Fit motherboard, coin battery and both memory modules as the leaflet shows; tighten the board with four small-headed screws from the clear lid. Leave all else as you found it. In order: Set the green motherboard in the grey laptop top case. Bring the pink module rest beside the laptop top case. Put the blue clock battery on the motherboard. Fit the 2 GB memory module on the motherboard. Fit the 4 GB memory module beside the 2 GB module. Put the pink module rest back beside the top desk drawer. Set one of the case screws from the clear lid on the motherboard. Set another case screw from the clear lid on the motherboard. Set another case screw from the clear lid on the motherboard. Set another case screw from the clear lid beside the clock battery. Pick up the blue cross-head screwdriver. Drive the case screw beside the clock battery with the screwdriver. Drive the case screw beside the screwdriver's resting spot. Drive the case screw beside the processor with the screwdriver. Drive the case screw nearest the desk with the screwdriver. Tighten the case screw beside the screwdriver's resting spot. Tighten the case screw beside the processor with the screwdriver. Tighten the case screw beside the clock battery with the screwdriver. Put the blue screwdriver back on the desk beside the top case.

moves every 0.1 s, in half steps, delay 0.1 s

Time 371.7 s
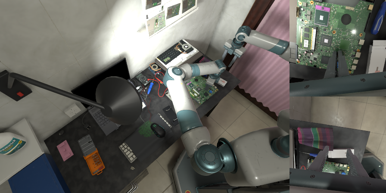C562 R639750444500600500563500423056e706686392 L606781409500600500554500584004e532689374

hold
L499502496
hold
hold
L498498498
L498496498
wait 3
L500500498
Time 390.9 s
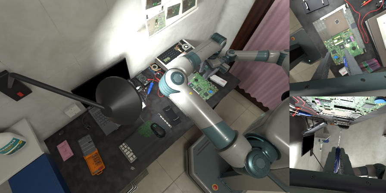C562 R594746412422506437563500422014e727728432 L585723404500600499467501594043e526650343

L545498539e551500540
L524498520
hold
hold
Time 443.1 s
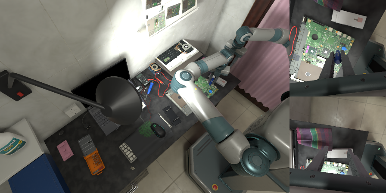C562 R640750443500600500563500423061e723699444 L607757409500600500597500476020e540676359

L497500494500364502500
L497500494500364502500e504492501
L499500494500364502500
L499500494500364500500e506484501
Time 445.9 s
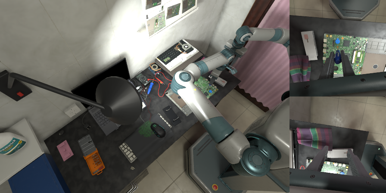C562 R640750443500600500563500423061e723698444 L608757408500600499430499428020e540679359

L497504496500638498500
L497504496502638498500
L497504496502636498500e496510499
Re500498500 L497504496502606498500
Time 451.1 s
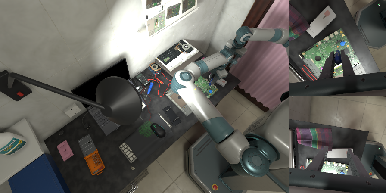C562 R640750443500600500563500423061e723699444 L608757409501600499517499401020e540677359

L501504496502636500500
L499504496502636500500
L499504496502636500500
L499504496502638498500e496510499
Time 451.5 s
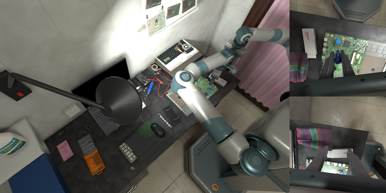C562 R640750443500600500563500423061e723699444 L608757408500600499437499422020e540678359

L497504496502638498500
L497504496502636498500
L497504496500636498500
L497504496500622498500e498506498
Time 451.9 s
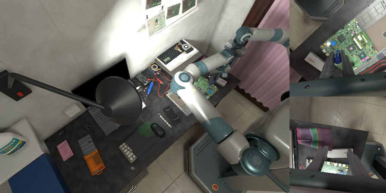C562 R640750443500600500563500423061e723698444 L608757408500600499400500497020e539679359

L500504498500580498500
hold
L502504498500510500500
hold
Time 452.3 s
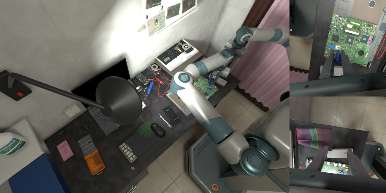C562 R640750443500600500563500423061e723699444 L607757408500600499414500550020e539679359

hold
L502502498502452498500
L502500498502404498500
L504500497502372500500
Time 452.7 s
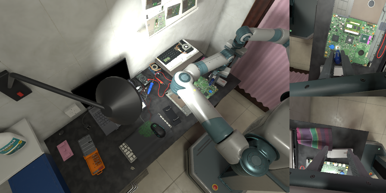C562 R640750443500600500563500423061e723699444 L607757408499600499411500545020e539679359

L504500499500364500500e505500503
L504500499500362500500
L504500501500362500500
L502500502502364500500e502498502
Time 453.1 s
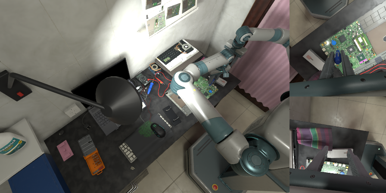C562 R640750444500600500563500423061e723699444 L608757408500600499406500466020e539679359

L502500502502364500500
L500500502502364500500e500494500
Re496508501 L500500502502364500500
L498500502502364500500e502494500
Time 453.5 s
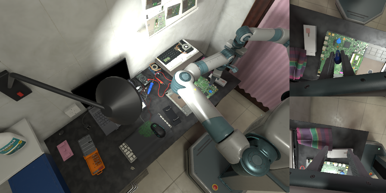C562 R640750443500600500563500423061e723698444 L608757409500600500463500407020e540678359

L498500500502364500500
L498500500502364500500
L496500501502364500500e500494500
L496500501502364500500
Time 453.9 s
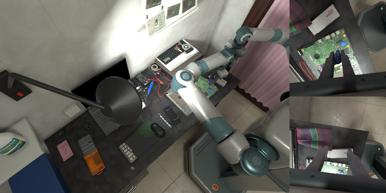C562 R640750443500600500563500423061e723699444 L608757409500600500546500411020e540677359

L496500499502364500500
L496500499502364500500e500494500
L495500497502364500500
L495500497500364500500e502486500
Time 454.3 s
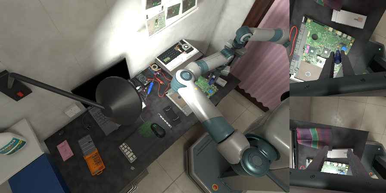C562 R640750443500600500563500423061e723699444 L607757409500600500597500476020e540675359

L497500494500364500500
L497500494500364502500
L499500494500364502500
L499500494500364500500e504490501
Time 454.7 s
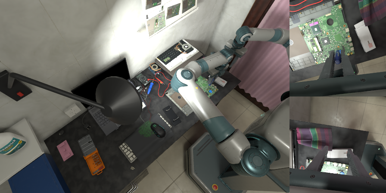C562 R640750443500600500563500423061e723699444 L607757409500600500582500557020e540673359

L499500494500364500500
L501500494500370500500
L501502496500440500500
L499504496500530500500
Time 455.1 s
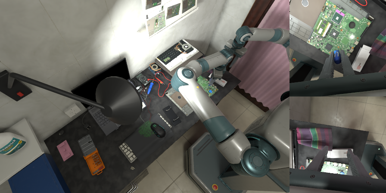C562 R640750443500600500563500423061e723699444 L607757408500600500512500599020e540670359

L500504498500602500500e500514502
L500504500500630500500
L500504500498638500500
L500504502498638500500e503516504
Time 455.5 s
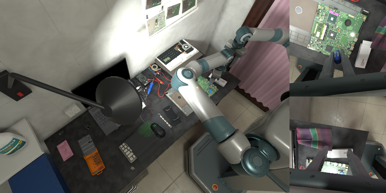C562 R640750443500600500563500423061e723699444 L607757409500600501548500588020e540671359

L500504500500638500500
L500504500500638500500
L502504500500638500500
L502504500500638500500e503516504
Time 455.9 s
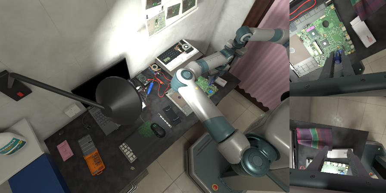C562 R640750443500600500563500423061e723699444 L607757409500600500598500521020e540674359

L502504500502638500500
L502504498502638500500
L502504498502638500500e502510502
L502504498502638500500
